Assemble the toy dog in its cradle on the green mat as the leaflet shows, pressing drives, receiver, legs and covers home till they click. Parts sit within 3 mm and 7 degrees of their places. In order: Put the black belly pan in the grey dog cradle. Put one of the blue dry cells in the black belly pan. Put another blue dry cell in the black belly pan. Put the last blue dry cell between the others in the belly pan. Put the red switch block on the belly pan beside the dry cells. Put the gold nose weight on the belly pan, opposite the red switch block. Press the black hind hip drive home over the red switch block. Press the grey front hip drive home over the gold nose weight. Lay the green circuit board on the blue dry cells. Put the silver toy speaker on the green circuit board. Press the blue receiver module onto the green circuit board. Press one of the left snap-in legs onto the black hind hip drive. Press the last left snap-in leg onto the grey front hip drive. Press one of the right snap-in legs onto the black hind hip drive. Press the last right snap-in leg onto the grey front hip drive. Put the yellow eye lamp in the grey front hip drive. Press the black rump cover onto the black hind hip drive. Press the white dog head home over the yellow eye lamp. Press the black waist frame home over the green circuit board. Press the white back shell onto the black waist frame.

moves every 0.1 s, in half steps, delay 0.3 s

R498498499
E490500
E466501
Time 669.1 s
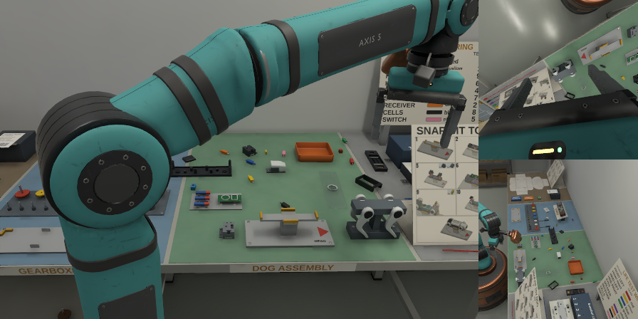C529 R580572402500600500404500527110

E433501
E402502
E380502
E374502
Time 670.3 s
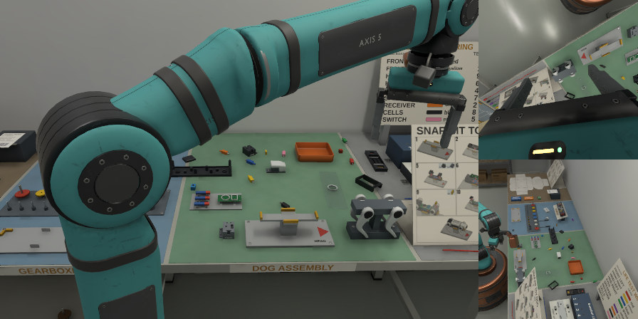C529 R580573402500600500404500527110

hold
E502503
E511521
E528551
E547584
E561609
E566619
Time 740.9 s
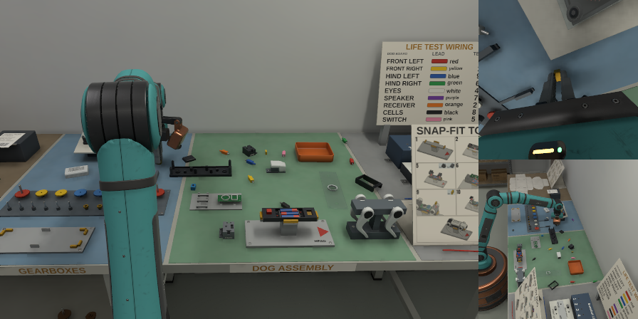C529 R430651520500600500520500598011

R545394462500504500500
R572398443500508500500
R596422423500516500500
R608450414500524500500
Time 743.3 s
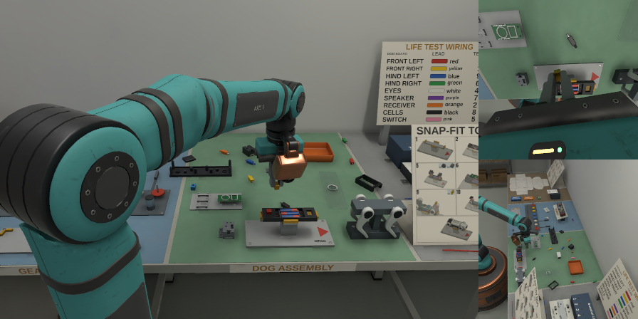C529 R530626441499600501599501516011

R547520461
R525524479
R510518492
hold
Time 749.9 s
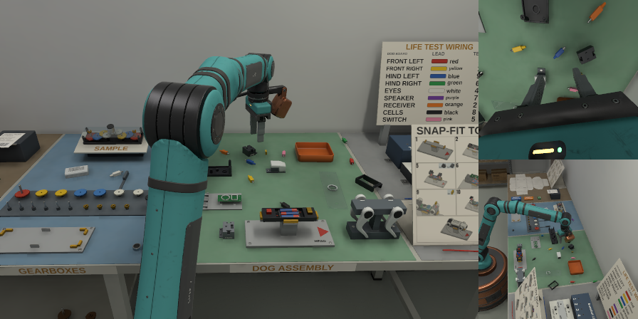C529 R513628527501600500460500592055

R491552523
R496536507
R499520502
R500508500500500500500
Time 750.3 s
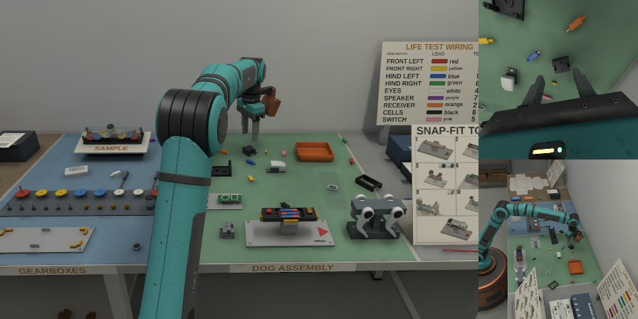C529 R509638540500600499448500585055

R501500498
hold
hold
hold
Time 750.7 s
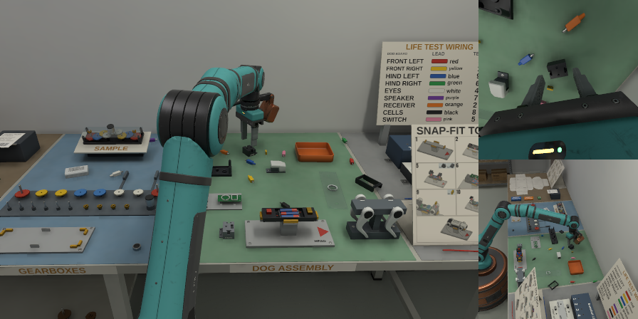C529 R509642540500600500448500585055

hold
hold
hold
R501496498
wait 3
R501508498
R501520498
R501536498
R499542497
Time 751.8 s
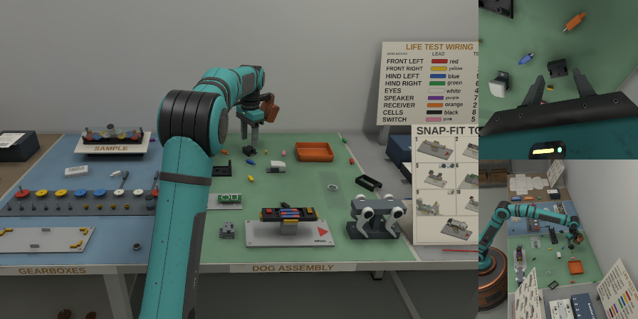C529 R509642540500600500448500585055

R500540496
R499528497
R499514497
hold
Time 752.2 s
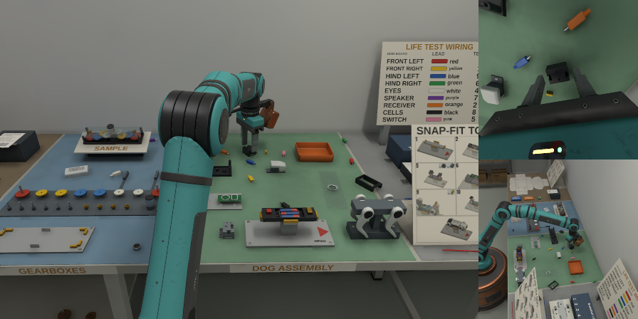C529 R509649540500600500448500585055

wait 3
R501498498
hold
hold
R501496498500500500482
hold
hold
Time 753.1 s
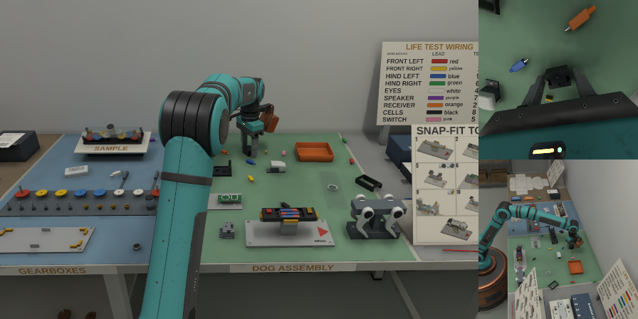C529 R509651540500600500448500585055

R498498499
hold
R498498499500500500494
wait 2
R501484498
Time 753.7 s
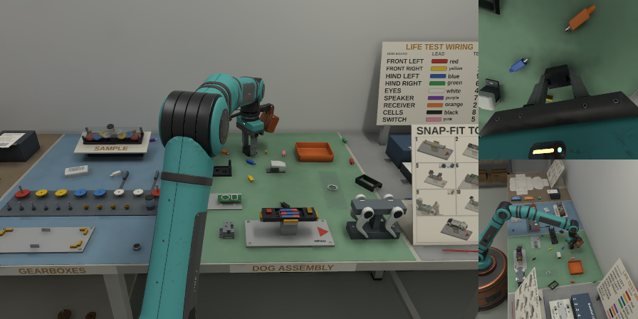C529 R509651540500600500448500585041

R500466496
R501436491
R502414478
R504398448
R508400415500504500500
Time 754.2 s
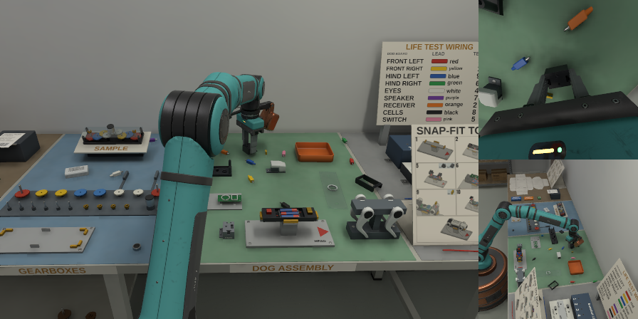C529 R509647540500600500448500585041

R510418384500508500500
R511444366500514500500
R512470357500518500500
R513486354500520500500
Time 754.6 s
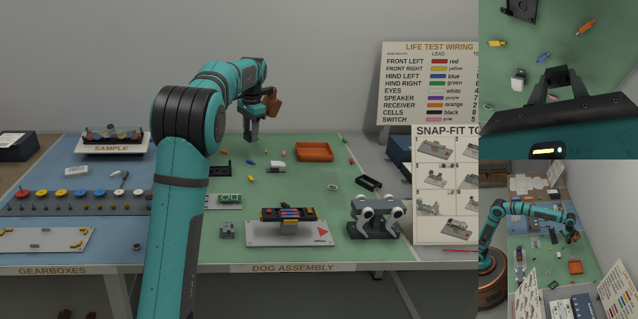C529 R510630527500600500449500586041

R514494352498522499500
R512498353498524499500
R514498353498526499500
R512498354498526499500
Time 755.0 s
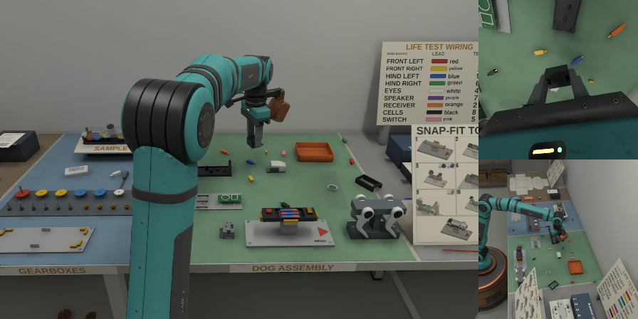C529 R513626501500600501460499592041

R512498354498526499500
R512498353500524500500
R512498353500524500500
R512496353498522500500
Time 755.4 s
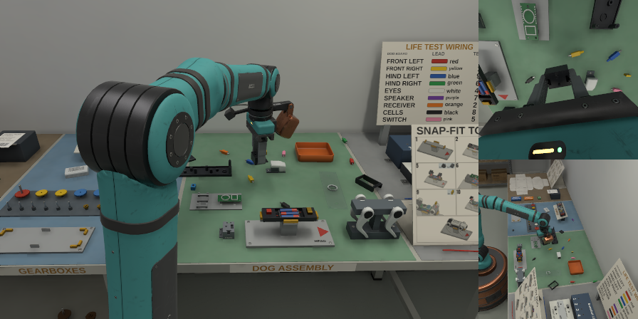C529 R515626475500600500476500597041

R512496358498520500500
R512498366498518500500
R510500384498514500500
R507504408498510500500
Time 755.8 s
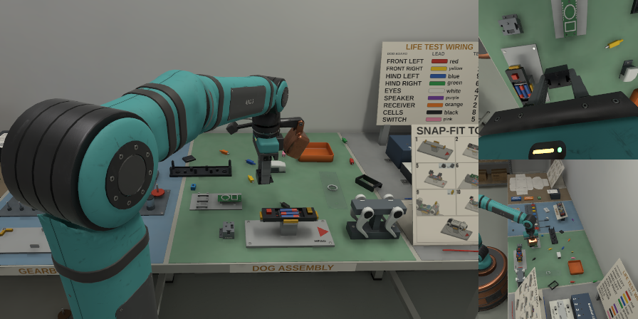C529 R517626448500600501490499599041

R505510440
R503514464
R502510484
hold
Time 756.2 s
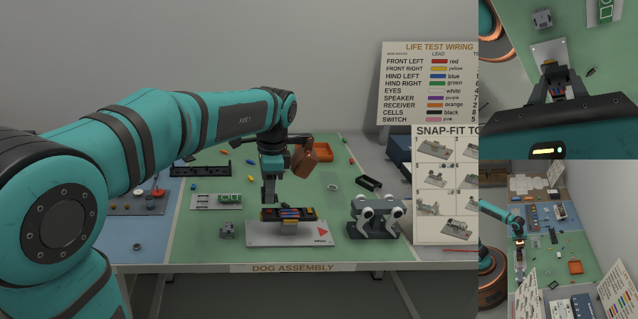C529 R519627431499600500497500600041

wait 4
R498498498
hold
hold
hold
R500504498500500500490
R500510498500498500500
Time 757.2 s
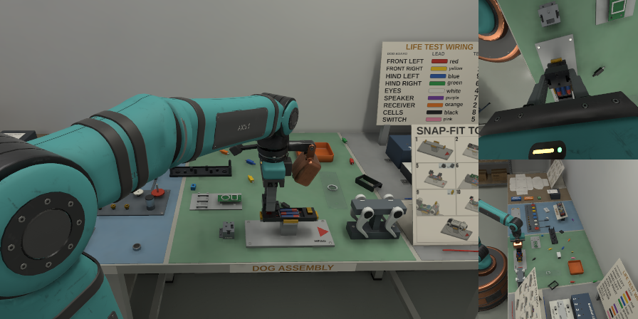C529 R519629429500600500497500600041

R500512498
R500510498
R500510498
R500512498
R500514498
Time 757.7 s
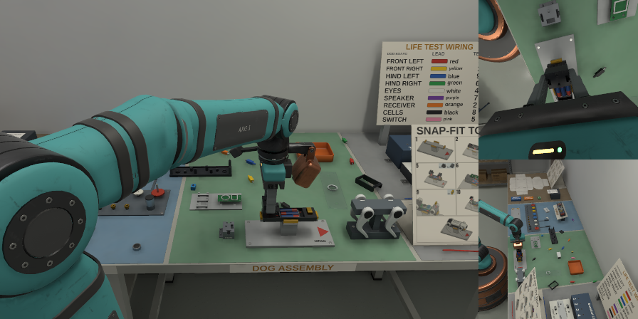C529 R519631429499600500496500600041

R500516498
R498516498
R498518498
R498518498500500500500
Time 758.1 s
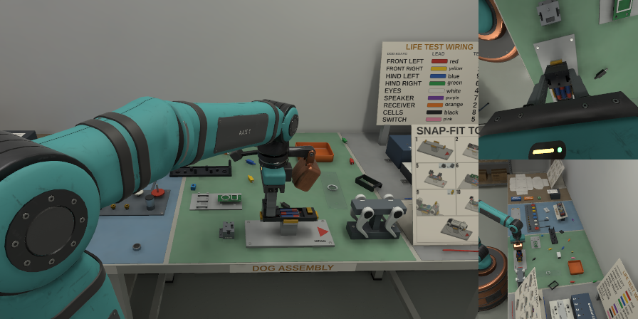C529 R520634429500600500496500600041

hold
R498508498
R498500498
R498498498
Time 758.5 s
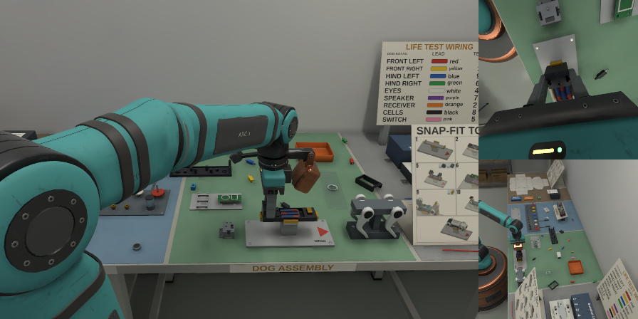C529 R519634429500600500496500600041

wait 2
R498498498500500500510
R498498498500500500508
hold
R500498498
hold
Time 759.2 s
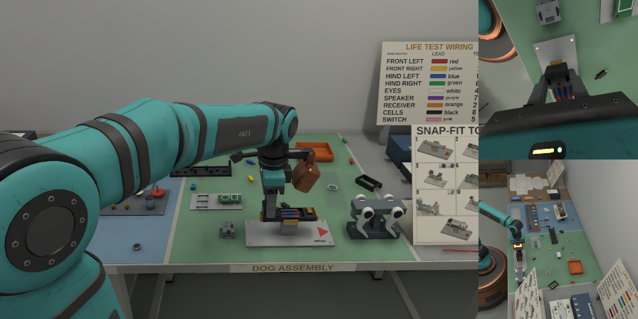C529 R519634429500600500496500600051

hold
R500484498500500500506
R498468498
R490448498500494500500
R482440499500486500500
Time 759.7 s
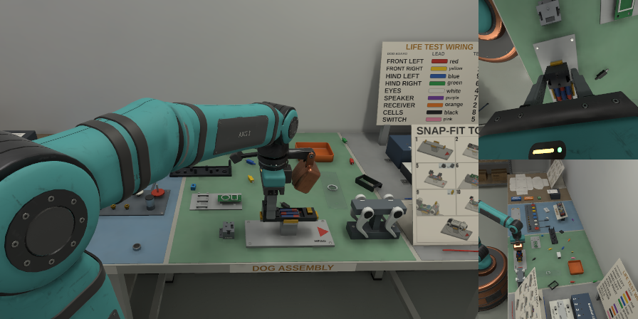C529 R519633429500600500496500600053

R476450501500462500500
R472470500500440500500
R474486498500424500500
R476492498502418500500
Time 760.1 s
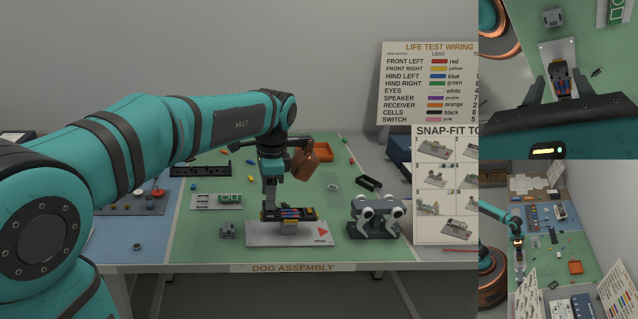C529 R517624429500600500487500599055

R479496498502416501500
R479498500500416500500
R481498499500418500500
R482498499500418500500
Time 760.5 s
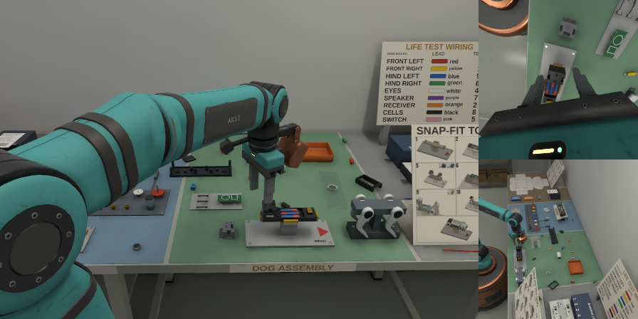C529 R513623429500600500441500581055

R482498499500418500500
R481498500500416500500
R482500499500416500500
R482498497501418502500
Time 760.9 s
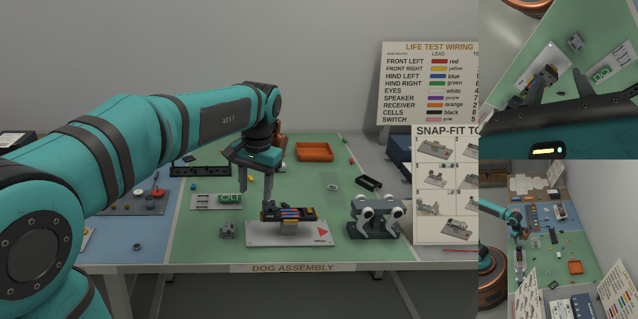C529 R509623429500600500408500540055

R484498498500418502500
R484498498500418500500
R482500498502416500500
R482500498502416500500
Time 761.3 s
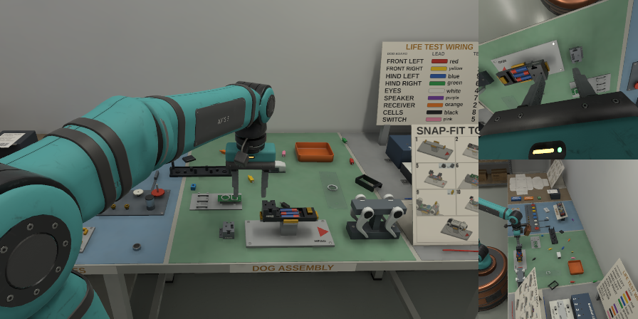C529 R506623429500600500401500489055

R483502500500416500500
R482504499500418500500
R480506500500418500500
R479508499500418500500
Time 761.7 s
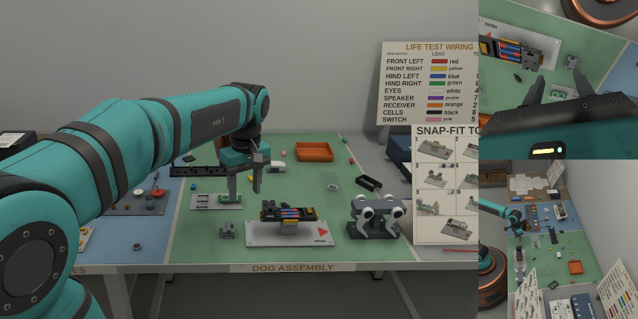C529 R503623429500600500420501440055

R479514499500418500500
R478522499498420501500
R476532499498426501500
R475542499500436500500
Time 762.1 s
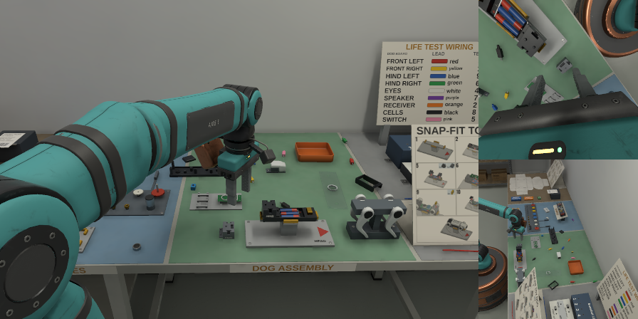C529 R500625429501600500461501408055

R478556499500458500500
R482566499
R488558500
R494542498
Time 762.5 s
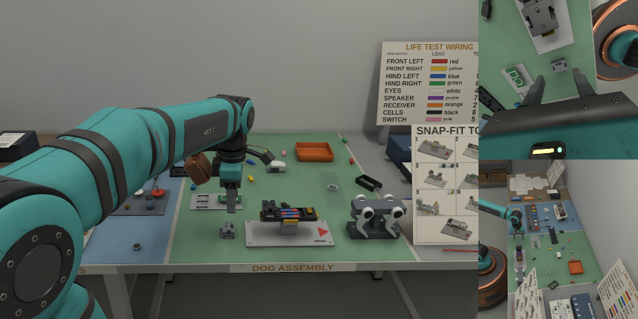C529 R495633429501600500501500400055

R498520496
hold
hold
hold
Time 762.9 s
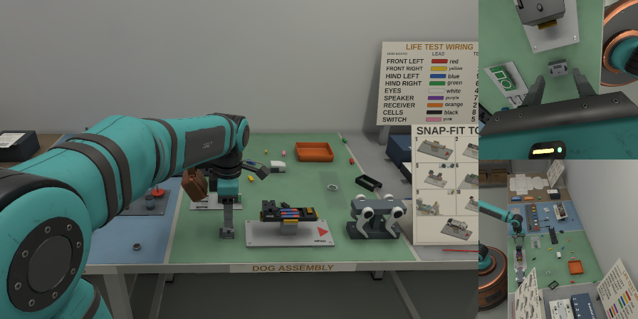C529 R494641429500600500503500400055

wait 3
R500508500
R500522500
R500538498
R500546498
R500542498
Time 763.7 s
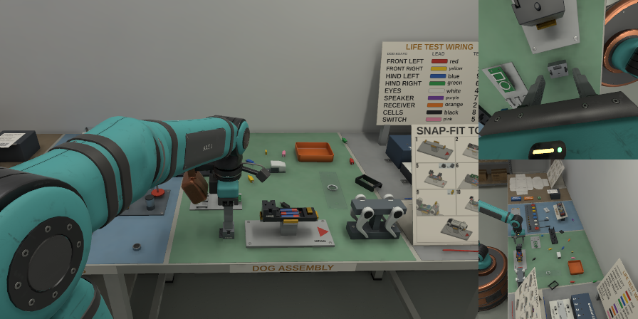C529 R494643429500600500503500400055

R498530498
R498516498
hold
hold
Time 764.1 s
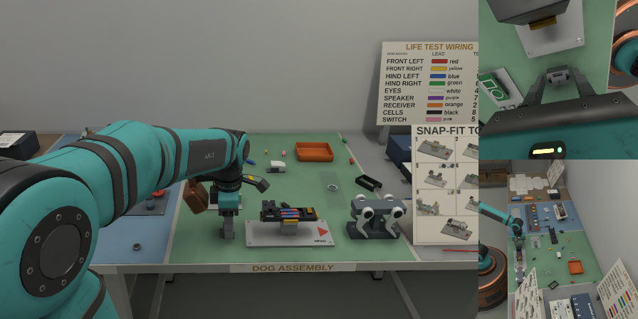C529 R494651429500600500503500400055

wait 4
R500498498502500500482
hold
hold
hold
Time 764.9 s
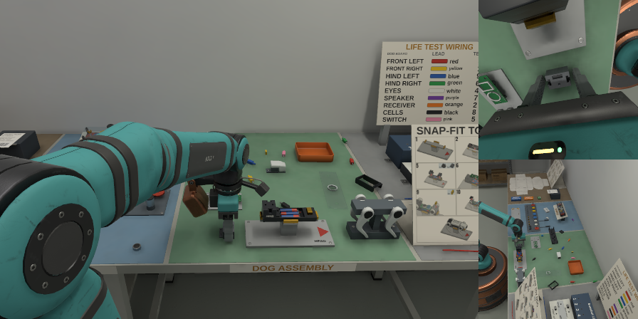C529 R494652429500600500503500400053

hold
R500498498500500500494
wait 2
R500484500
R500468500
R502438498
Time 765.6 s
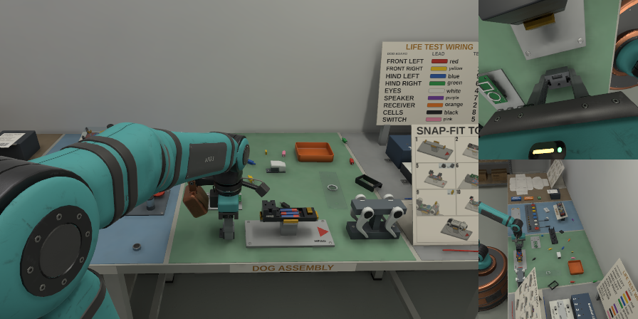C529 R494652429500600500503500400041

R510412498
R534390499
R560382498
R592396499
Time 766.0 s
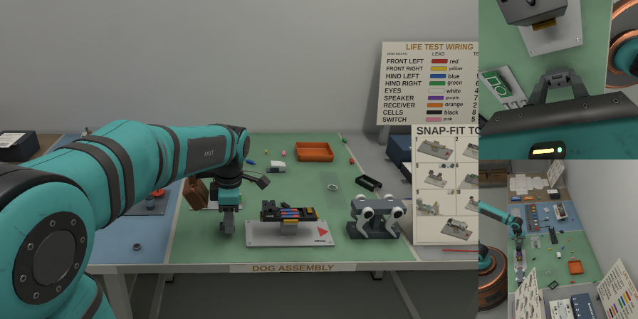C529 R495642429500600501503501400041

R618418497
R638452500
R648478498
R646494498
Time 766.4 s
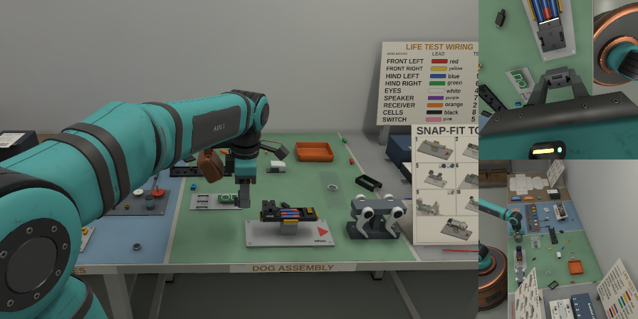C529 R509624429499600501503501400041

R636504498
R606520497
R574536498
R538542497
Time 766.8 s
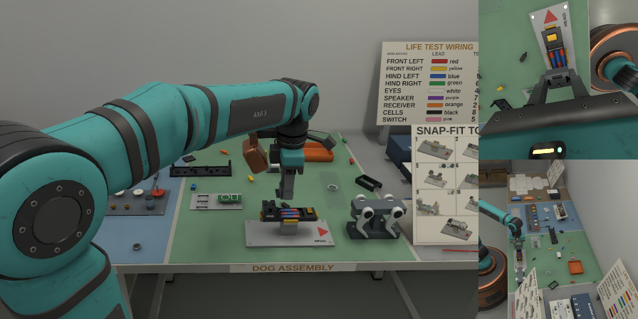C529 R535621430499600501503501400041

R514536498
R502522498
hold
hold
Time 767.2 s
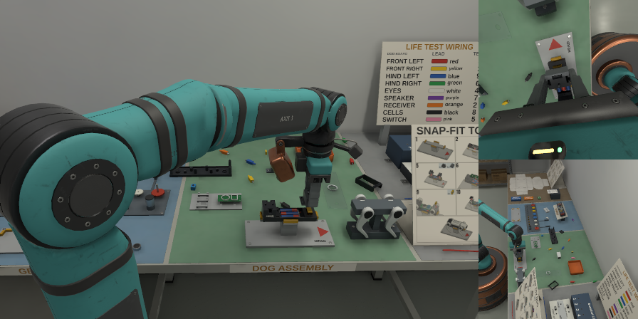C529 R545628429500600500503500400041

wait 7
R498498500
hold
hold
hold
R498502500500498500490
R498508500
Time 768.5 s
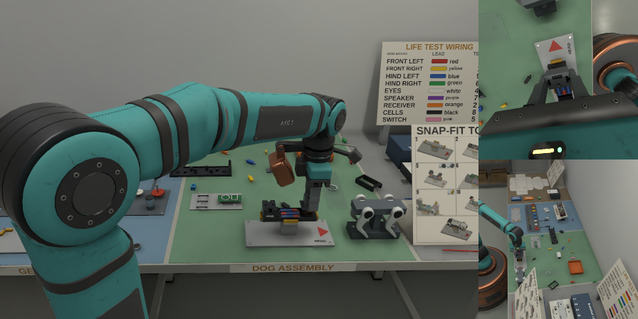C529 R545629430500600500503500400041

R500512500
R500512500
R498514498
R498514498
R498514498
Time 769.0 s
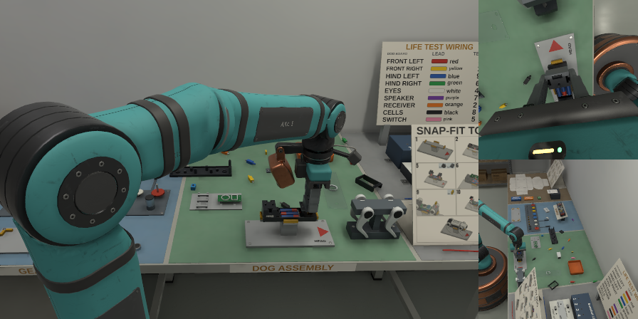C529 R545631430500600500503500400041

R498514498
R498516498
R498518498
hold
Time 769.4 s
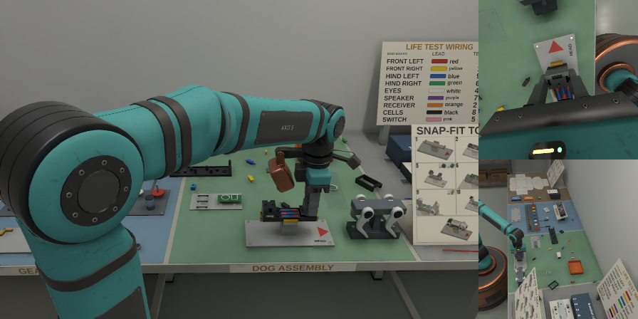C529 R545634430500600500503500400041

hold
R498508500
R498500500
R498498500
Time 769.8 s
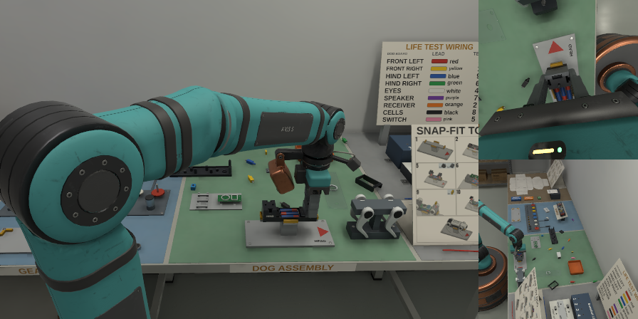C529 R545634430500600500503500400041

hold
hold
R498500498500500500510
R498500498500500500508
hold
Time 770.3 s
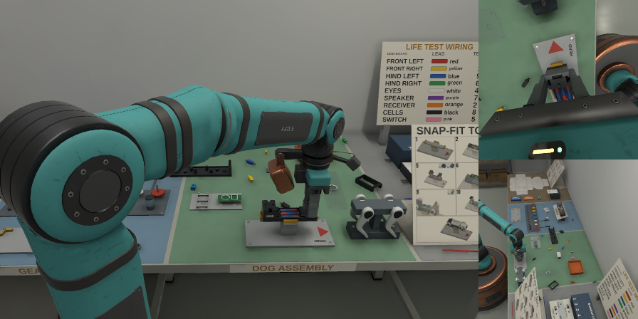C529 R545634430500600500504500400041

hold
hold
hold
R500484500
R498470500
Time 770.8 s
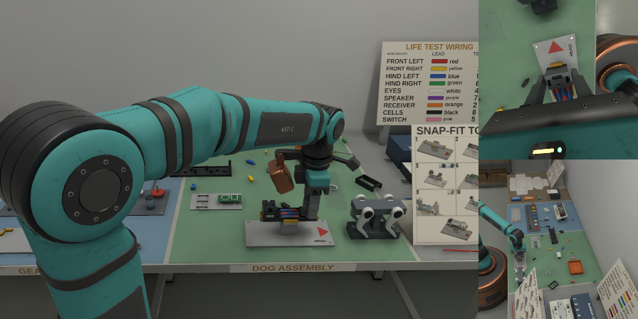C529 R545634430500600500504500400049

R490446504
R476434511
R443444534
R408466557
R385486572
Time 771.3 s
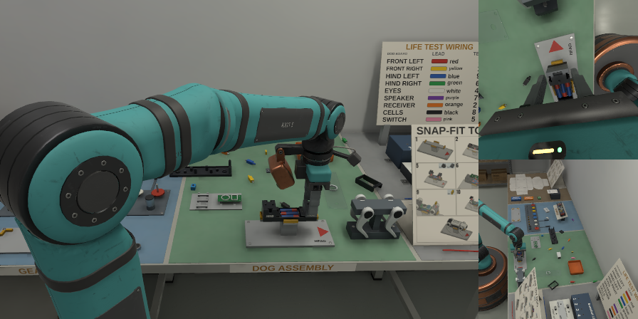C529 R544628430500600500504500400049

R377496576
R375500576
R375504576
R379516576502502502500
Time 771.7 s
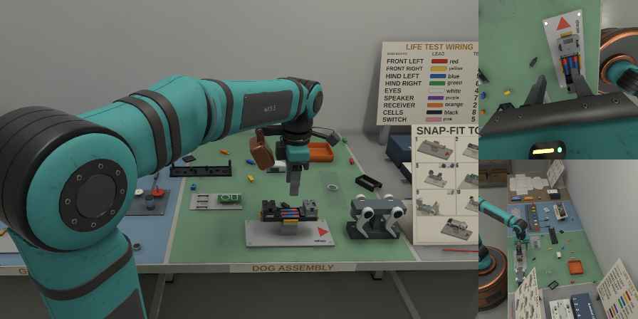C529 R528622441501600500503500400049

R383534572
R400558563
R419574550
R445578533
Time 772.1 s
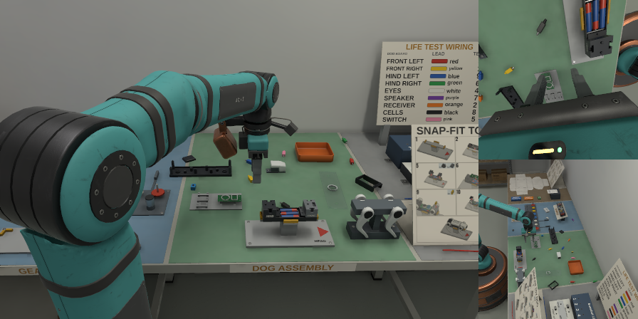C529 R506624454501600500503500400049

R466572519
R484558508
R494540502
R500520498
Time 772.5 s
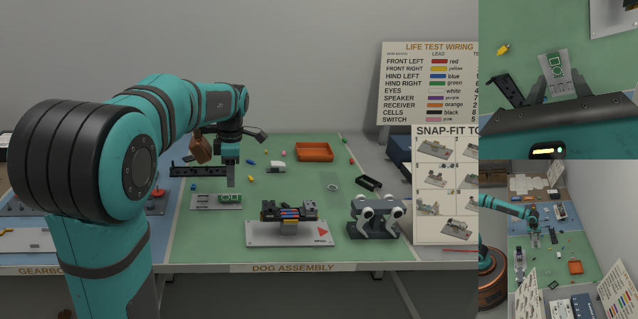C529 R493637463501600500502500400049

R500506498
hold
hold
hold
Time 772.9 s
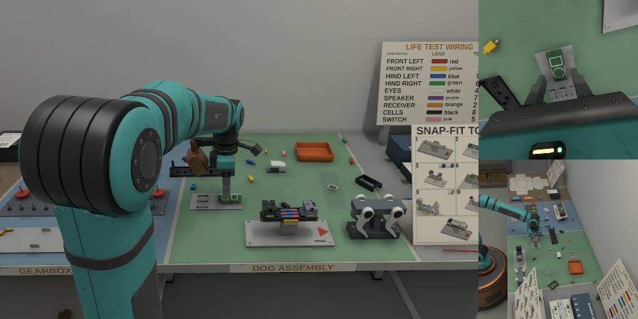C529 R492644464500600500502500400049

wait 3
R500504498500500500497
R500512498
R500522498
R500528498
R500526498
R500518498
